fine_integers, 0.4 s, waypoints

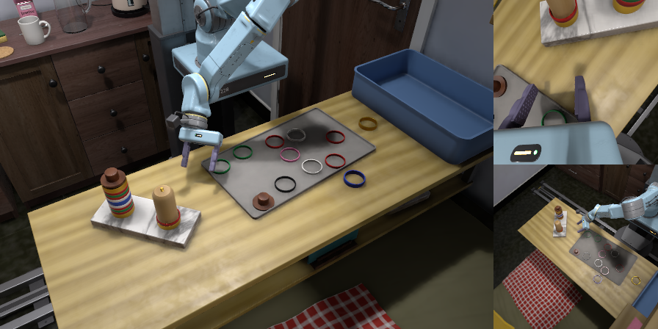R 495 -324 68, 54 -53 -65, -71 -71 -1, 62. Base. Camera 1246 -585 775, -64 37 -68, 51 86 -2
49535,-32430,6761,24060,-9973,11033,6200,0,0,0

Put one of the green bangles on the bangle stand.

44669,-22094,4588,23039,-11373,10505,6201,2,-18,1
